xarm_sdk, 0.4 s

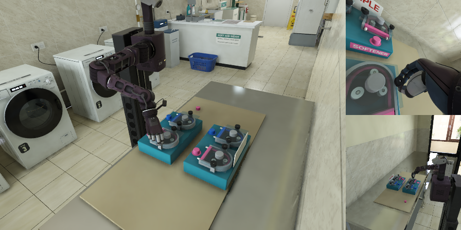R 364 -562 111, 0 0 -100, 68 -73 0, 11, tips 8 29 103, 20 55 105, 5 50 103, -8 35 48, -18 34 44. Base. Camera 719 -1153 691, -36 76 -55, 92 40 -5
arm.set_servo_cartesian([364.2, -562.3, 111.1, -179.9, 0.1, 43.0])
arm.set_gripper_position(114)
arm.move_thumb(7.8, 28.9, 103.0)
arm.move_index(20.2, 54.9, 104.9)
arm.move_middle(5.0, 49.7, 103.4)
arm.move_ring(-8.1, 35.2, 47.7)
arm.move_little(-17.9, 33.9, 43.6)
base.move(0.0, 0.0, 0.0)

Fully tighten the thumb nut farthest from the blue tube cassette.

arm.set_servo_cartesian([367.1, -559.1, 112.7, -179.9, -0.1, 45.7])
arm.set_gripper_position(226)
arm.move_thumb(8.5, 21.9, 103.3)
arm.move_index(20.2, 60.6, 105.1)
arm.move_middle(5.7, 56.0, 103.8)
arm.move_ring(-8.4, 34.7, 47.7)
arm.move_little(-17.6, 34.0, 43.7)
